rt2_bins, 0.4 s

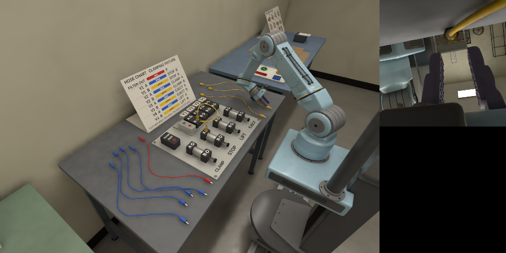R 362 -243 35, -82 -3 -57, 3 -100 0, 26. Base. Camera 110 875 747, 46 -61 -64, -81 -59 -1

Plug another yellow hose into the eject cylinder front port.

0 125 127 116 128 136 128 165 128 128 128
